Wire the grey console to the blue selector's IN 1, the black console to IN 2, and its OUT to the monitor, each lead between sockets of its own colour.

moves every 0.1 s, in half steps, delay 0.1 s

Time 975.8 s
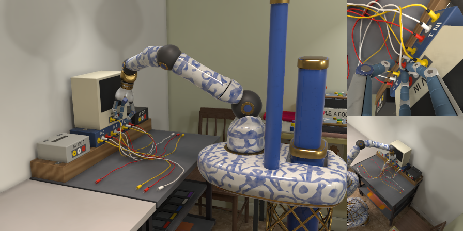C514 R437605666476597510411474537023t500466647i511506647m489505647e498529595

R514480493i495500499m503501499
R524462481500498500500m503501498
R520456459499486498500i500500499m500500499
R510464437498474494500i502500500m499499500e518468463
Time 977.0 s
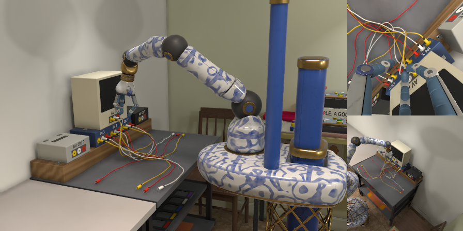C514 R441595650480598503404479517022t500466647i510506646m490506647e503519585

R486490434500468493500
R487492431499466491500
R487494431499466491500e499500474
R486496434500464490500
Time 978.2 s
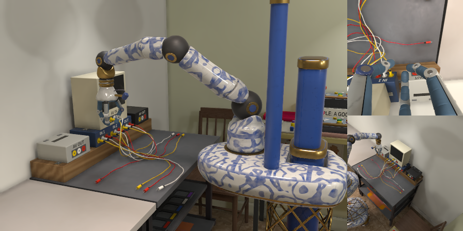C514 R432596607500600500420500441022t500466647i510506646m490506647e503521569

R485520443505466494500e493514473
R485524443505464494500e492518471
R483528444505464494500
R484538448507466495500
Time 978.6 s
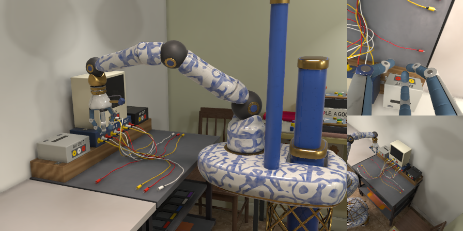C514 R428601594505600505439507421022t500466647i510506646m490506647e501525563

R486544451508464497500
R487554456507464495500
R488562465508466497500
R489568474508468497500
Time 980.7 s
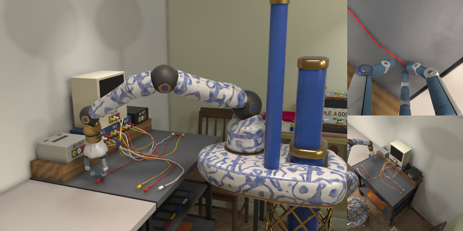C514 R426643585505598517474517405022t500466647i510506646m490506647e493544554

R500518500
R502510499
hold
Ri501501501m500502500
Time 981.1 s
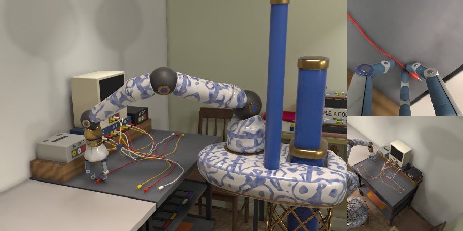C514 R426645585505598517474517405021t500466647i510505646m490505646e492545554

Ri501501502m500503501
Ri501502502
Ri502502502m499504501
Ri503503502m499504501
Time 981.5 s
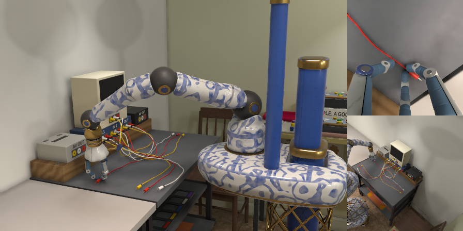C514 R426645585505598517474517405021t500466647i509506647m490506647e492545554

Ri490494493m512495493
Ri487493492m513493492
hold
Ri490498495m509497495
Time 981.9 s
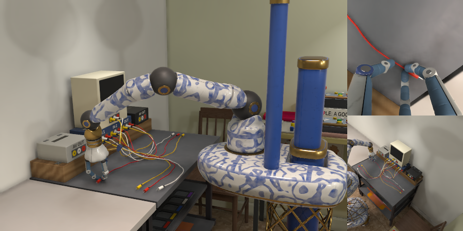C514 R426645585505598517474517405017t500466647i507501644m493502644e492545554

Ri492501497m508499497
Ri493502498m508500497
hold
hold
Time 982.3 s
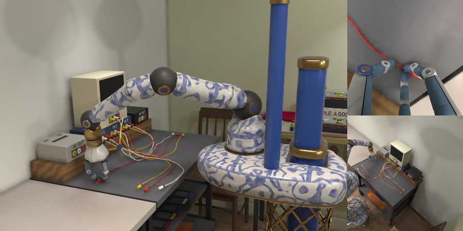C514 R426645585505598517474517405017t500466647i507501645m492503645e492545554

hold
hold
Ri489497493m511495493
Ri486496491m513494491
Ri487496492
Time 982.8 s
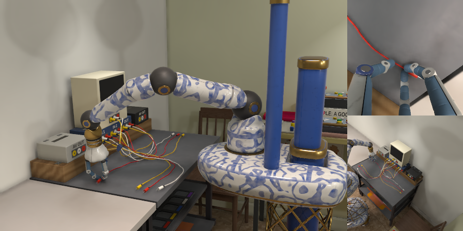C514 R426645585505598517474517405016t500466647i507500644m493501644e492545554

Rm513497493
Ri489499495m512498494
hold
hold
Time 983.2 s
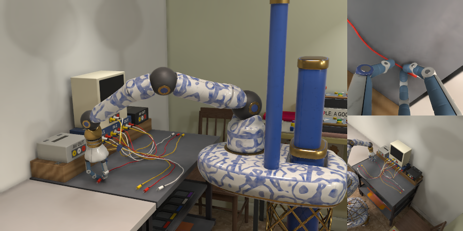C514 R426645585505598517474517405016t500466647i507499644m493500644e492545554

hold
hold
R500478500
R500454500498502501500
R501432502491510501500e512462511
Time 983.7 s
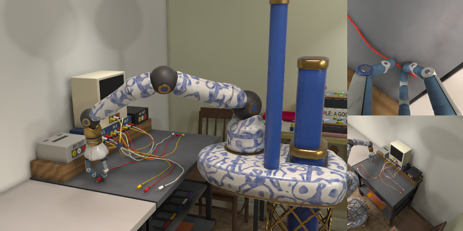C514 R426641584504599516473517405016t500466647i507499644m493500644e493542555

R502420506487520502500e514458517
R505416514485528503500e517452525
R510420522483532504500e517452532
R517430535483532504500e517456535
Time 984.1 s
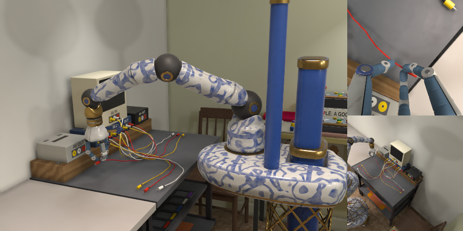C514 R427623587504600504455506411016t500466647i507499644m493500644e497531560

R518438541483532504500
R520444547485534506500
R521450551486534505500
R525454553489534502500
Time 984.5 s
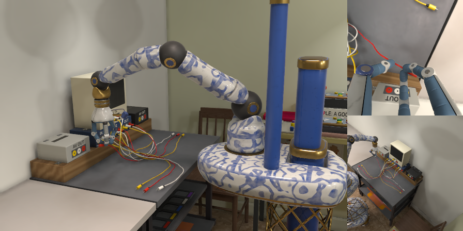C514 R432610597499600492434494425016t500466647i507499644m493500644e502522568

R524458556492536503500
R524460556494536502500
R525462558496536498500e507488517
R526466562498538497500
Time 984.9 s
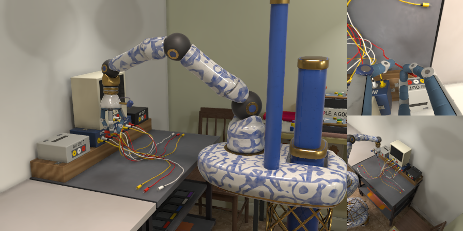C514 R437601610495599488416490447016t500466647i507499644m493500644e505517573

R525472561498536497500
R528476566496536498500
R528482568496536498500
R528486568497536499500
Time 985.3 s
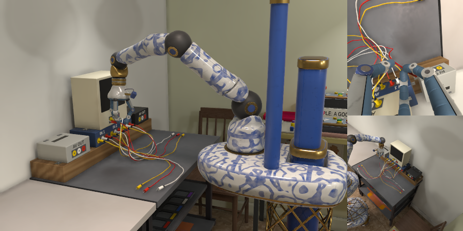C514 R443596624494599487404490473015t500466647i506499644m493500643e506516579

R528490568497538499500e498502526
R530496572497538499500e495508528
R529502574497536499500
R532508578497536499500
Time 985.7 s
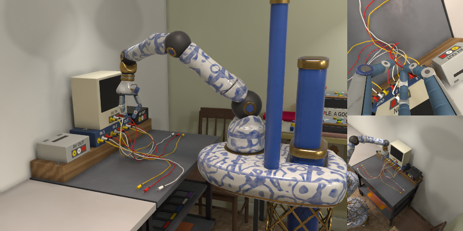C514 R449595640490599487400490502015t500466647i506499644m493500643e506517586

R531512581497536499500
R527516586498536501500
R521520590498532501500e487532555
R506526586498520501500e483546563
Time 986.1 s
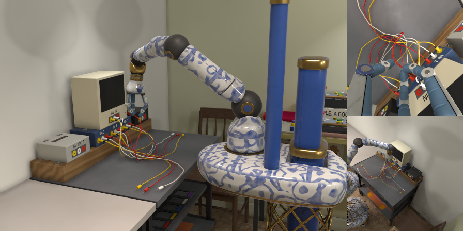C514 R455598659487598488405491528015t500466647i506499644m493500643e504522598

R489532576
R471532554
R460528530
R461522514
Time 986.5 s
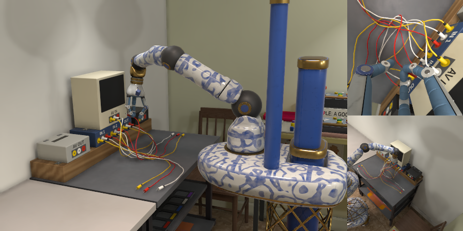C514 R449605671487598487405491531015t500466647i506499644m493500644e501533611

R471516510
R486508507
hold
hold
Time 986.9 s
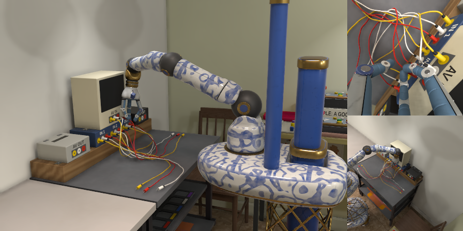C514 R446607673486598488405490531015t500466647i506499644m493500644e500538614

hold
hold
hold
hold
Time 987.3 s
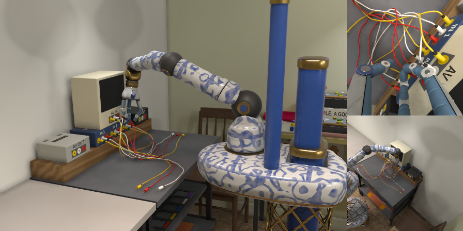C514 R446607673486598488406490531015t500466647i506499644m493500644e500537613

hold
hold
hold
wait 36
R493502505494496499500
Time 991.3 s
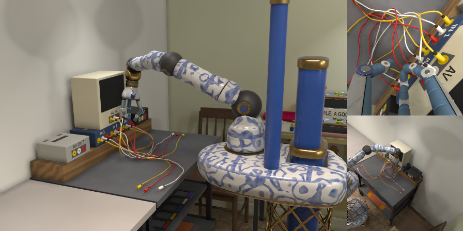C514 R445607673486598488405490531015t500466647i506499644m493500644e500537613

R488506508490492500500
R492506510491494501500
R493500505
R492498503
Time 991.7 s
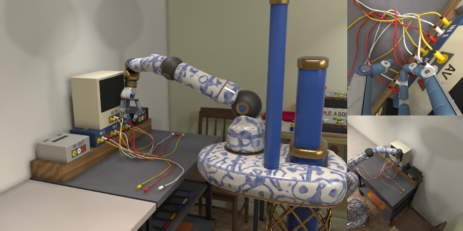C514 R444608674486597482404492528015t500466647i506499644m493500644e501543620

R492500503
R494500502
R494500502
R497500502
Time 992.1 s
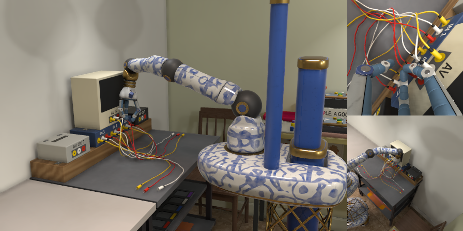C514 R442608675486597482404492528015t500466647i506499644m493500644e501545622

hold
hold
hold
hold
hold
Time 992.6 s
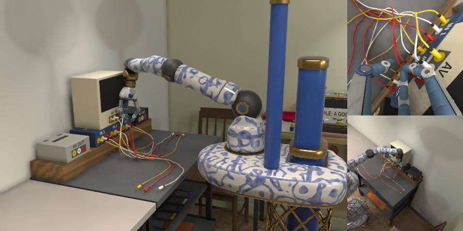C514 R442608675485597483404491528015t500466647i506499644m493500644e501545622

hold
R506498498
R511498498
R511500495
R511500495
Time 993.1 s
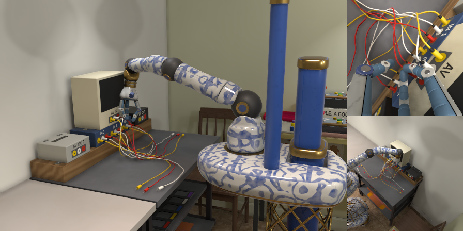C514 R443608674486597482404491528015t500466647i506499644m493500644e501543620

hold
hold
hold
hold
hold
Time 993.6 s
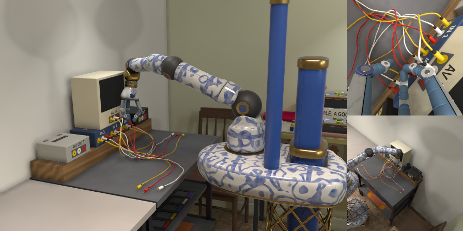C514 R444608674486597482404492528015t500466647i506499644m493500644e501542620

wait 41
R500500500
R498502501502502499500
R496506501502504499500
R492504503
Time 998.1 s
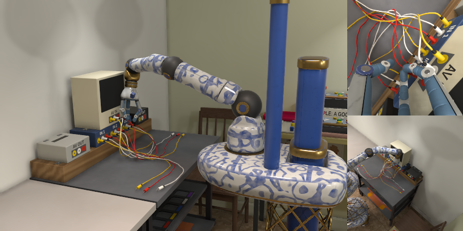C514 R444609674486598483405492529015t500466647i506499644m493500644e501543619

R491500504
R492500503
R494500502
hold
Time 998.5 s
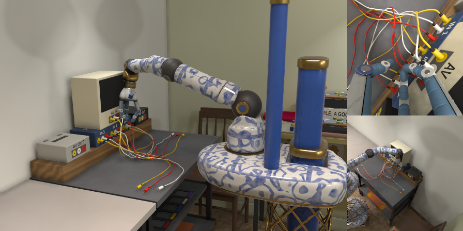C514 R442609675486598483405492530015t500466647i506499644m493500644e501545621

R498500501
hold
hold
hold
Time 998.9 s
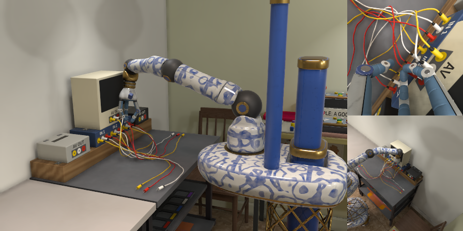C514 R442609675486598483405491530015t500466647i506499644m494500644e501545621

hold
hold
R505500497
R511498495
R511498495
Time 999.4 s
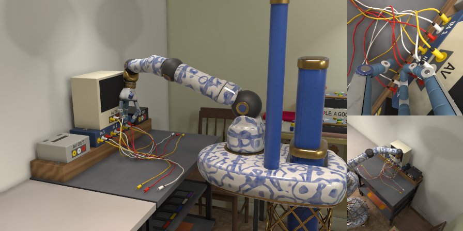C514 R443609674486598483405491530015t500466647i506499644m494500644e501543620

R509500496499500498500
R506500498
hold
hold
R502500499
